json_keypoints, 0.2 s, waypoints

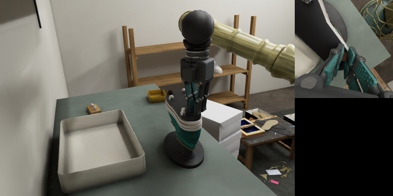R 512 -42 206, 0 -1 -100, -79 61 0, 12. Base. Camera 581 648 517, 10 -92 -37, -99 -8 -7
{"arm": {"points": [511.8, -40.8, 325.9, 524.3, -51.2, 205.9, 499.3, -32.0, 205.8]}, "base": [0.0, 0.0, 0.000]}

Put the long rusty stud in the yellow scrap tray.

{"arm": {"points": [511.7, -40.5, 328.8, 524.2, -49.1, 208.8, 499.6, -33.6, 208.7]}, "base": [-0.1, 0.0, 0.000]}
